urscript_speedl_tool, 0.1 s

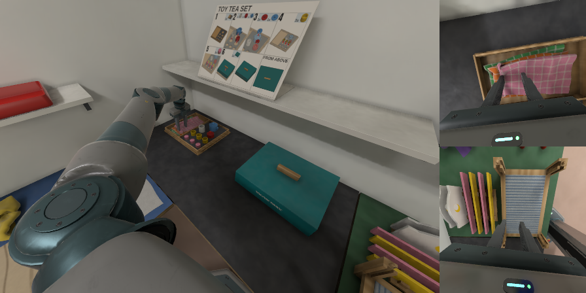R 514 396 -56, -2 100 2, -77 0 -64, 37. L -265 589 853, -11 99 11, 68 -1 73, 48. Base. Head 38 42. Camera 1378, 0 67 74, 100 0 0

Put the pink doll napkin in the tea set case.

speedl(in_tool([0.000, 0.000, 0.000, 0.00, 0.00, 0.00]), a=5) # right
rq_move(182) # right
speedl(in_tool([0.001, -0.006, -0.001, 0.04, 0.00, 0.01]), a=5) # left
rq_move(151) # left
set_base([0.000, 0.000, 0.00])
set_head([0.00, 0.00])
